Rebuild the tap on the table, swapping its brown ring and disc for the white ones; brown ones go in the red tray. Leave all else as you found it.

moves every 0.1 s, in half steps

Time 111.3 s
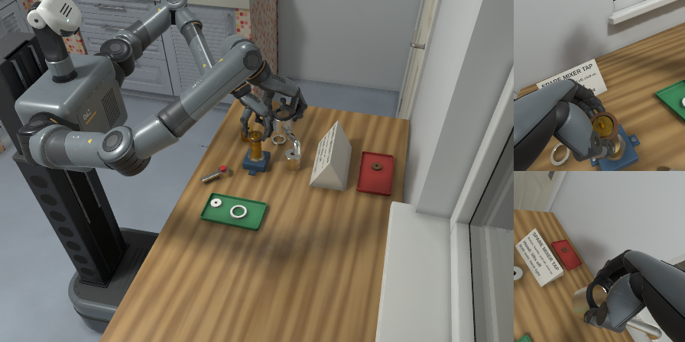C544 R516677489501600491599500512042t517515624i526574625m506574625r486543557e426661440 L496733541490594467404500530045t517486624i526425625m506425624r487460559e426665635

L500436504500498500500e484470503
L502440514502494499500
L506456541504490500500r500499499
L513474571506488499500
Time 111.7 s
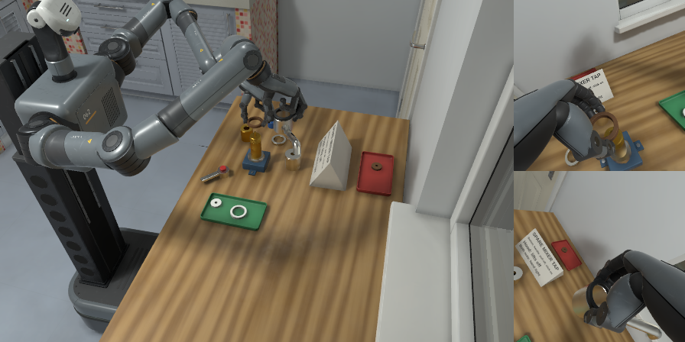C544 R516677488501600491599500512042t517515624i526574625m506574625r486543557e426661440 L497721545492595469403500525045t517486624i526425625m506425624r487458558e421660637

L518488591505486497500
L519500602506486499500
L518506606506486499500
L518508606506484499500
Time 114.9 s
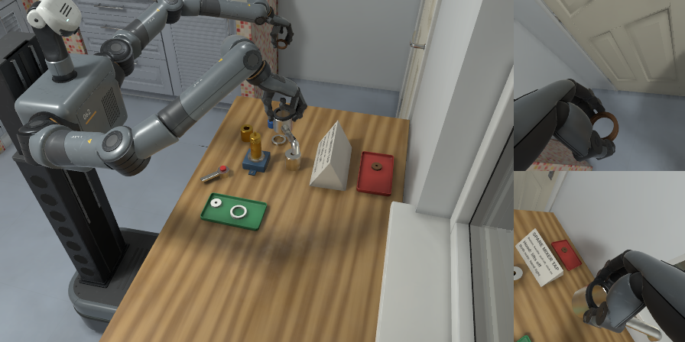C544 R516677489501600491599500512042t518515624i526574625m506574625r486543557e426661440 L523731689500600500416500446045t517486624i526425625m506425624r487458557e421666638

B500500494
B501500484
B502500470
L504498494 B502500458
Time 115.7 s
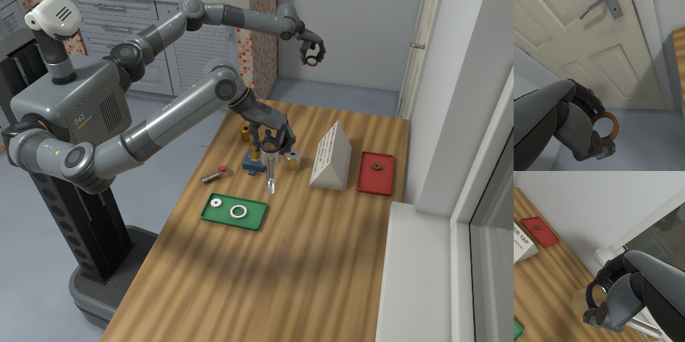C544 R506677454499600490600500491042t518515624i526574625m506574625r486543557e407661426 L555731647500600500406500465045t517486624i526424625m506425625r486457556e445666620

L499498498 B504500424
B504500421
B504500420
R497498499 B504500421
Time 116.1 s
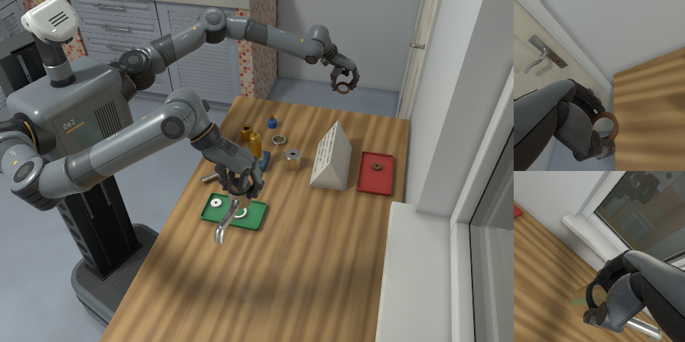C544 R486677420497600491595500468042t518515624i526574625m506574625r486543557e383661415 L579731596500600500401500487045t517486624i526424625m506425625r486457556e465666596

B504500426
B504500432
B503500439
B503500447
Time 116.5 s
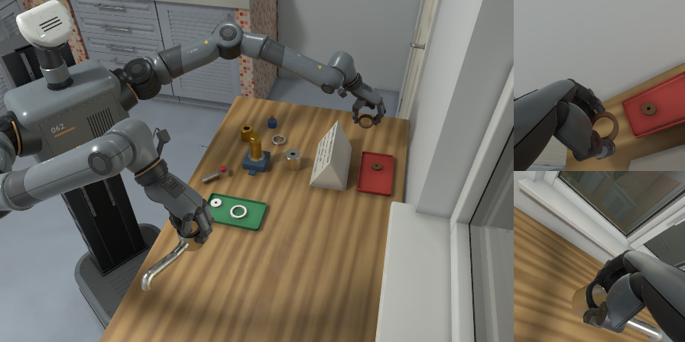C544 R462677393495600492586500449042t518515624i526574625m506574625r486543557e360661411 L589731547500600500400500508045t517486624i526424625m506425625r486457556e479666570

L500500504 B502500457
R502498504t504552478i498472491 B502500468
L500500504 B501500480
R503496505 L501500506 B501500492
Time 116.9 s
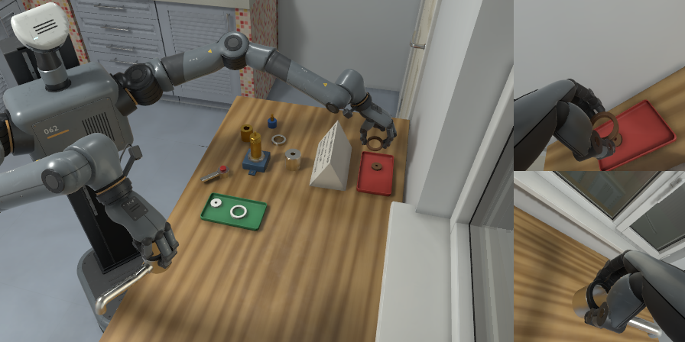C544 R448677383494600493580500440042t515515623i526574624m506574625r486543557e349661410 L591731522500600500402500519045t517486624i526424625m506425625r486457556e483666557

R503496505 L502500508
hold
Rt510551479m500472488 L498500501
hold
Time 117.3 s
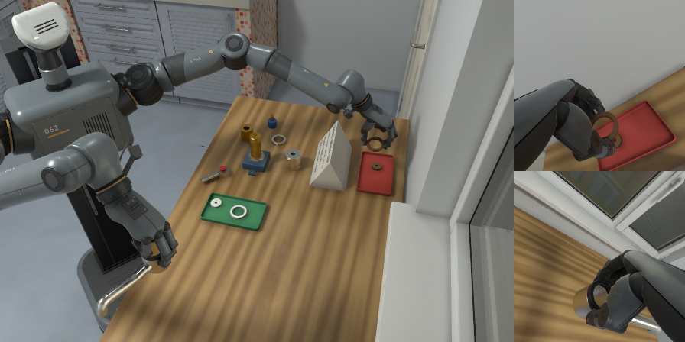C544 R448677383494600492580500440042t513515623i526574624m506575625r486543557e349661410 L591731523500600500402500519045t517486624i526424625m506425625r486457556e483666557

hold
hold
hold
L500514496497486499500
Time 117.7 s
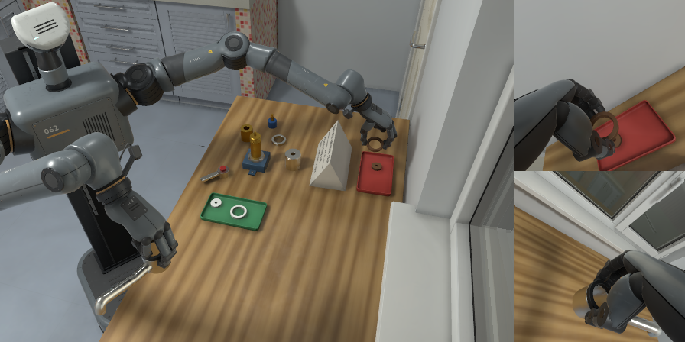C544 R448677383494600492580500440042t515515623i526574624m506574625r486543557e349661410 L591731523500600499402500517045t517486624i526424625m506425625r486457556e483666557

L501530488494470496500
L502554477491462495500
L505572469491460495500
Rt509552479 L506586466491458495500
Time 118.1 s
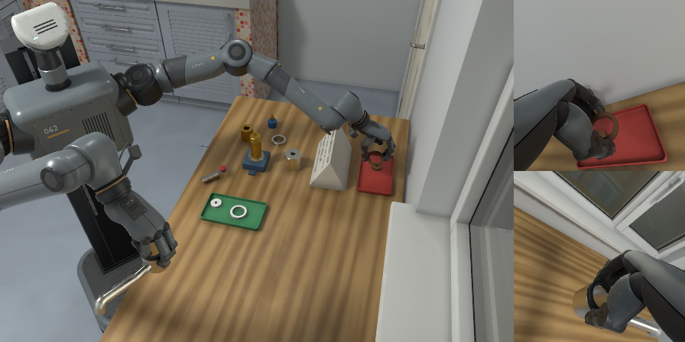C544 R448677383494600492580500440042t515515623i526574624m506574625r486543557e349661410 L592744517504600494401504489045t517486624i526424625m506425625r486457556e485670553

L506586466490458493500
L503574474492462493500
L501556484495468494500
L501536493497480497500
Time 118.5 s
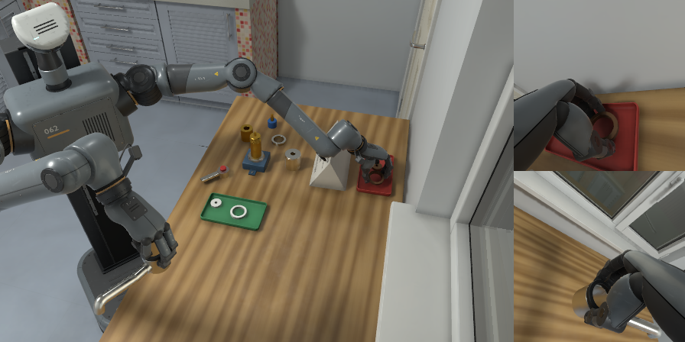C544 R448677383494600492580500440042t516515624i526574624m506574625r486543557e349661410 L593759512510599491407507464045t517486624i526424625m506425625r486457556e487679544

L500522500499492498500
hold
hold
hold
L500500500
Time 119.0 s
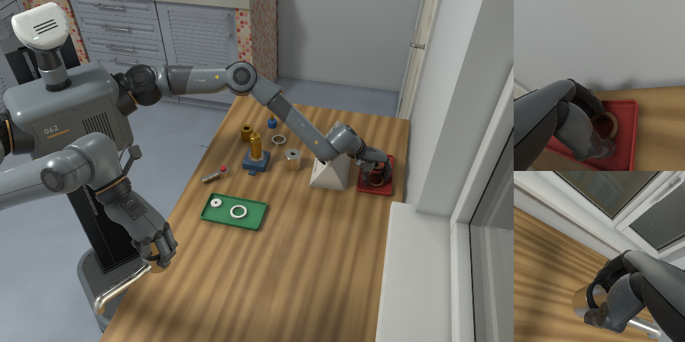C544 R448677383494600492580500440042t516515624i526574624m506574625r486543557e349661410 L593761512511599491408507463045t517486624i526424625m506425625r486457556e487681542

Rt509552478
Lt501487499i500507499m500506499
Lt500496500i500502500m500502500
L500498500t500501500i500499500m500499500
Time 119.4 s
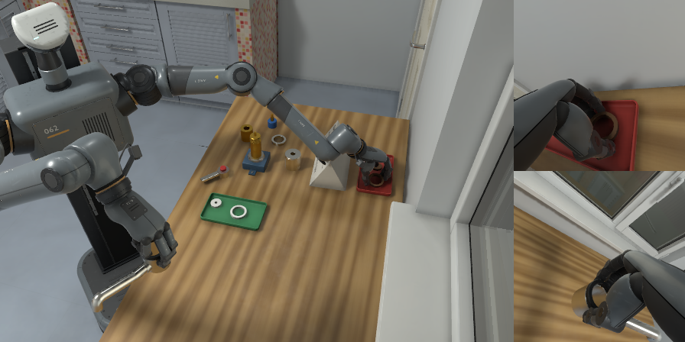C544 R448677383494600492580500440042t519515624i526574624m506573625r486543557e349661410 L593761512511599491408507463046t517487624i526424625m506425625r486457556e487681542

L499496498t500501500i500499500m500499500
L499492498t500501500i500498500m500498500
Re500500500 L498478501t500502500i500498500m500498500e499482503
L496462500500502500500t500505500i501494500m500493500r500501502
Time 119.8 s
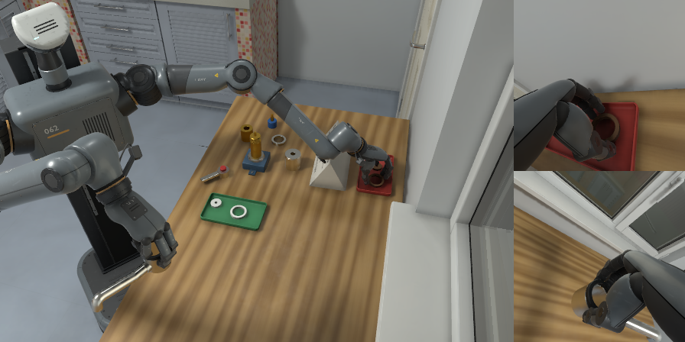C544 R448677383494600492580500440042t519515624i526574624m506573625r486543557e349661410 L593758512511599491407507463051t517489624i526421625m506422625r486457556e487680542

L483444492500508500500t500505500i501493500m500491499r500501505
L467436480501514502500t500502500m500494499r500501505
L442440465501516502500r500501505
L421456453501518502500r500501505
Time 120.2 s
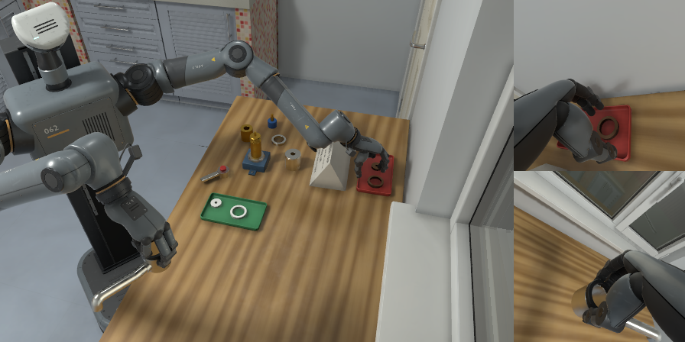C544 R448677383494600492580500440042t519515624i526574624m506573625r486543557e349661410 L586747508510599491405507471061t517492624i527415625m506415625r487458562e485670551

Rt505552478 L411472446501518502500r500501504
L408484444501518502500r500501503
L407492442501518502500
L405498443502518504500
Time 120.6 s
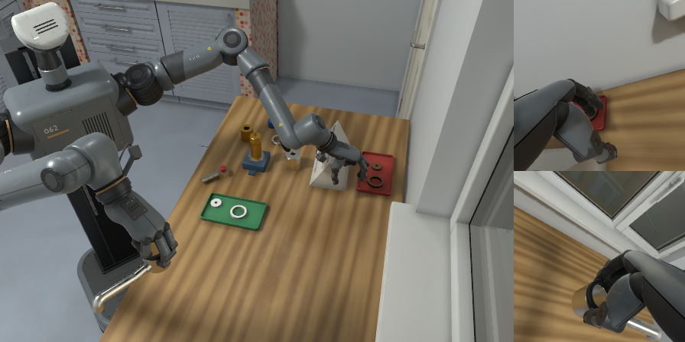C544 R448677383494600492580500440042t517515624i526574624m506574625r486543557e349661410 L564742494508599491401507486061t517492624i527415625m506415625r487460566e481664561

L405498443502518504500
L405500443501520502500
L405500443501520502500
L406500444503520503500e499494498
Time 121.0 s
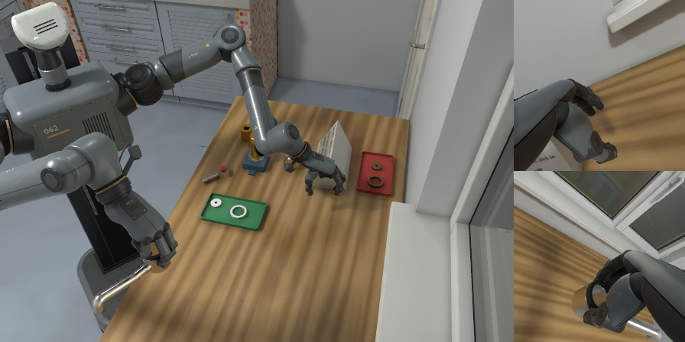C544 R448677383494600492580500440042t517515624i526574624m506574625r486543557e349661410 L544742481506599491400506500061t517492624i527415625m506415625r487460566e480663563

L407500442503522503500e501492493
L407498442501522502500e503494488
L405500443501522502500
L405500443503522501500
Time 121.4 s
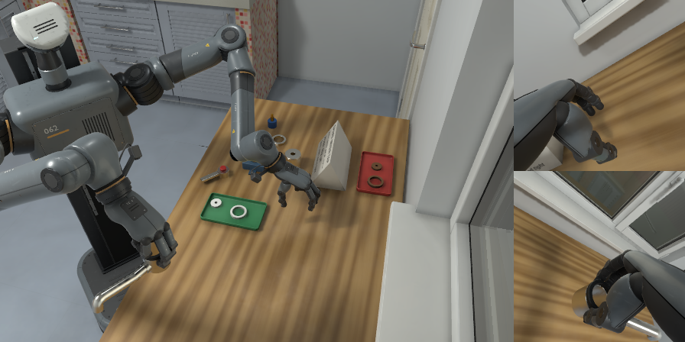C544 R448677383494600492580500440042t517515624i526574624m506574625r486543557e349661410 L523742468503600492401505516061t517492624i527415625m506415625r487460566e481662561

L405500443503522501500
L408498444501522502500
L408498444501522502500
L407498442503522501500
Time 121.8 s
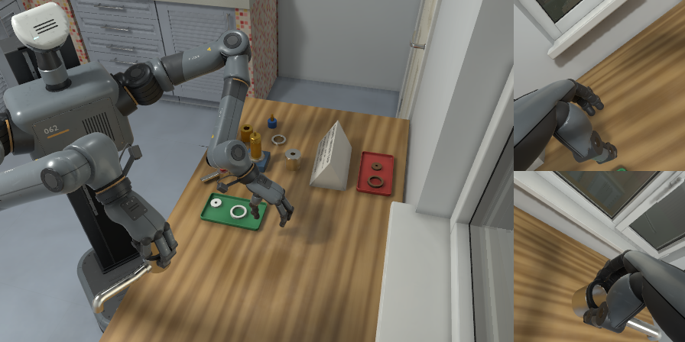C544 R448677383494600492580500440042t517515624i526574624m506574625r486543557e349661410 L503742456502600493405504532061t517492624i527415625m506415625r487460566e483663555

L407498442503524501500e510500447
L405498443503524501500
L405498443503522501500
L405500443503522501500
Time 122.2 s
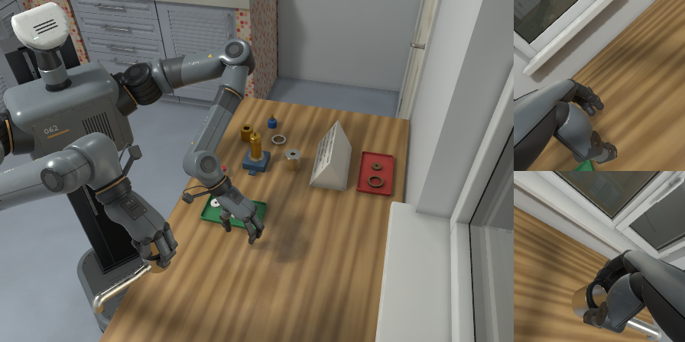C544 R448677383494600492580500440042t517515624i526574624m506574625r486543557e349661410 L483742443500600495412503548061t517492624i527415625m506415625r487460566e485664542

L408498444503522501500
L408498444503520501500e499502426
L407498442500520500500e492498420
L407498442500520500500
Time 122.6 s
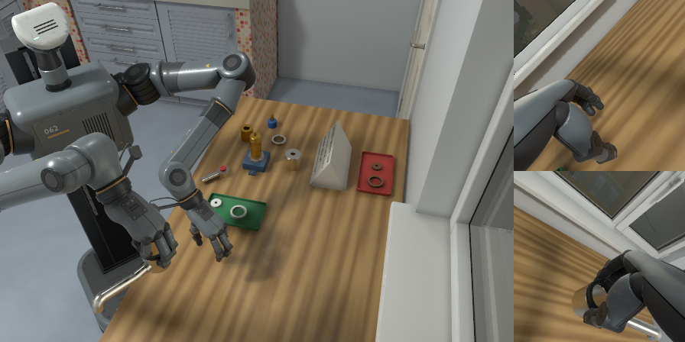C544 R448677383494600492580500440042t517515624i526574624m506574625r486543557e349661410 L463742430500600496421502561061t517492624i527415625m506415625r487460566e485665526

L405498443502520499500
L406498444502520499500
L406498444502520499500e470504417
L405498443501520502500e465502419
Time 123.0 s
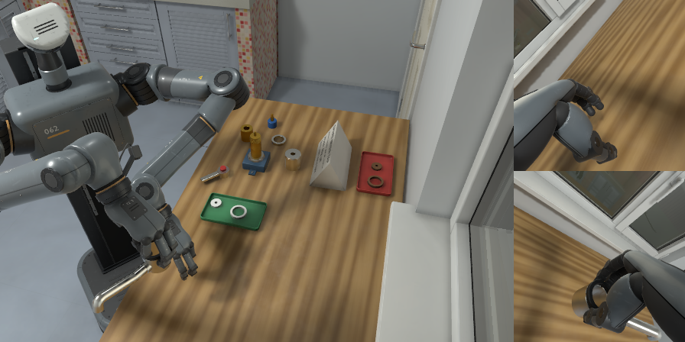C544 R448677383494600492580500440042t517515624i526574624m506574625r486543557e349661410 L443741417500600498431501572061t517492624i527415625m506415625r487460566e481667508

L405498443501518502500e463504425
L409498445500518500500e457508427
L423498454500518500500e459506440
L438498462502518499500
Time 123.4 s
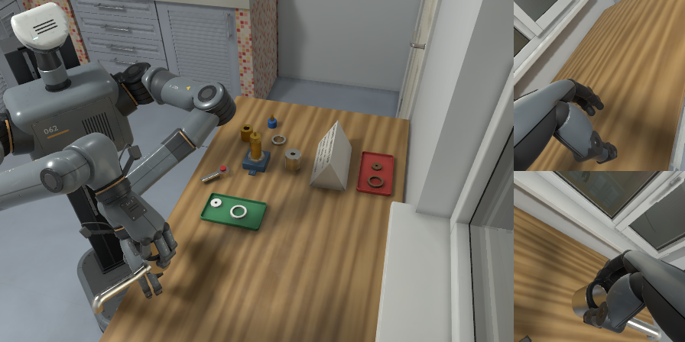C544 R448677383494600492580500440042t517515624i526574624m506574625r486543557e349661410 L424741406500600500441500581061t517492624i527415625m506415625r487460566e472668492

L454498473500516500500
L469498481500516500500
L485498492
hold
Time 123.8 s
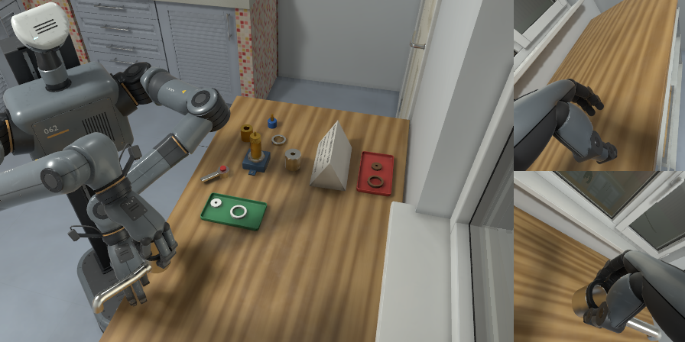C544 R448677383494600492580500440042t517515624i526574624m506574625r486543557e349661410 L419741402500600500449500586061t517492624i527415625m506415625r487460566e468669488

L500500500
L500500500
B500500501
B500500506
B499500516
B498500529
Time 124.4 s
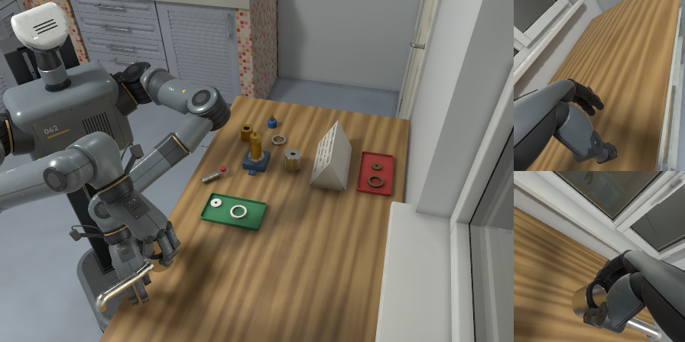C544 R450677384495600492581500442042t517515624i526574624m506574625r486543557e351661410 L421741403500600500447500585061t517492624i527415625m506415625r487460566e469669490

R504498505 B498500542
R505498506 L504498505 B498500552
R504498505t505552479i498472492 B497500560
B497500566
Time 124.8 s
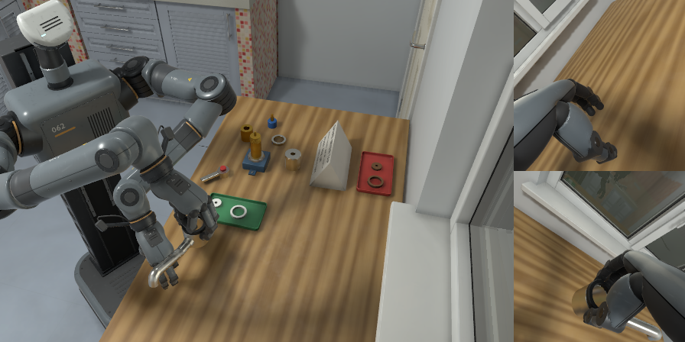C544 R470677401496600492589500454042t517515624i526574624m506574625r486543557e367661412 L438741415500600500435500576061t517492624i527415625m506415625r487460566e472669507

R499496503 L499500503 B496500572
B496500576
R500498504 B496500579
B496500579
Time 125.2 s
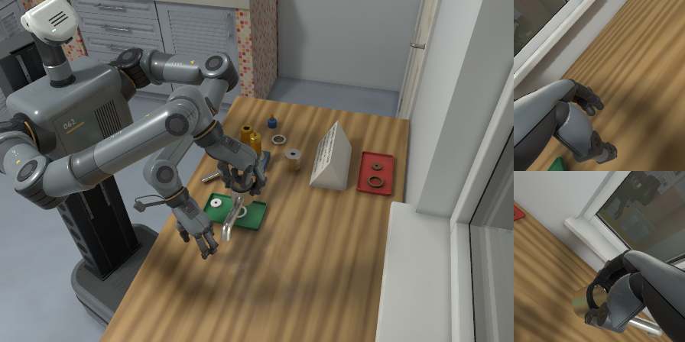C544 R490677426497600491596500472042t515515624i526574625m506574625r486543557e391661418 L456741434500600500422500562061t517492624i527415625m506415625r487460566e472669535

B496500577
L498498501 B496500574
B497500570
B497500563
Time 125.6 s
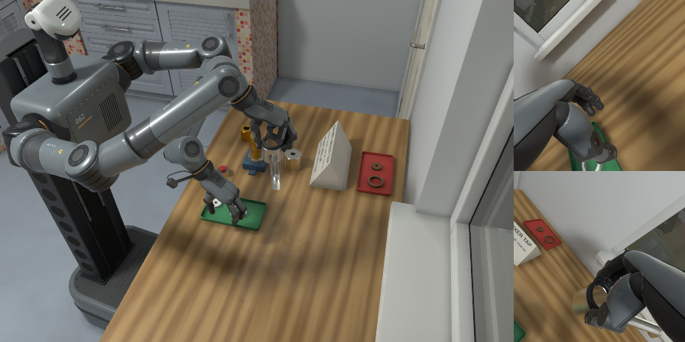C544 R510677465500600490600500497042t515515624i526574625m506574625r486543557e413661430 L475741464500600500409500541061t517492624i527415625m506415625r487460566e466669562

R499498498 B497500554
Rt508552478 L499500498 B497500544
B498500533
R496498495 L496500495 B499500522
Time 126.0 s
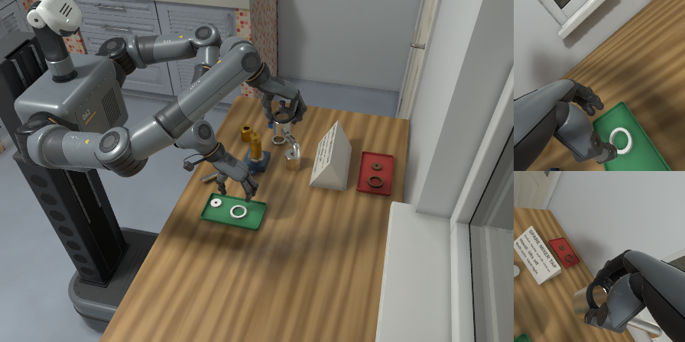C544 R516677488501600490599500511042t516515624i526574625m506574625r486543557e425661440 L481741482500600500404500527061t517492624i527415625m506415625r487460566e459669577

R497498495 L498500496 B500500510
L500500496
hold
R499498498
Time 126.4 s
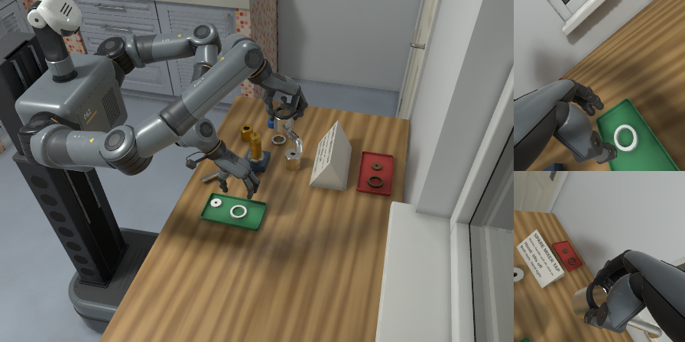C544 R517677490501600491599500513042t516515624i526574625m506574625r486543557e427661441 L482741483500600500403500526061t517492624i527415625m506415625r487460566e458669579

hold
hold
hold
hold
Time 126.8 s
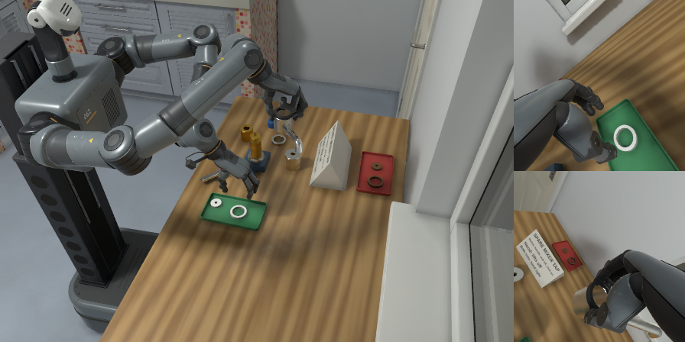C544 R517677490501600491599500513042t516515624i526574625m506574625r486543557e427661441 L482741483500600500403500526061t517492624i527415625m506415625r487460566e458669579

L499516498
L498534496499500498500
Rt509552478m500472487 L497552497
L497560497499502498500
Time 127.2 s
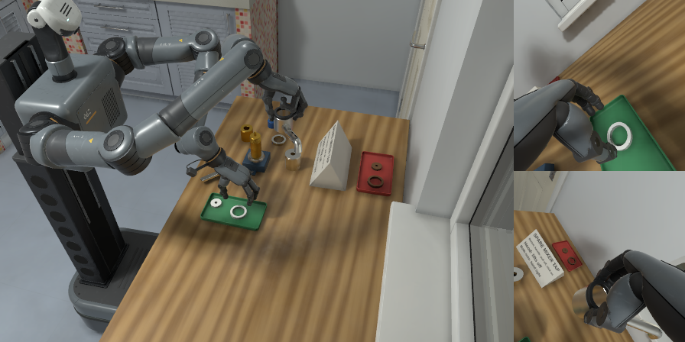C544 R517677490501600491599500513042t517515624i526574625m506574625r486543557e427661441 L482749482501600500403501526061t517492624i527415625m506415625r487460566e459673577

L498552496499502498500
L498534496e500518491
L497518499499500498500e499506494
hold
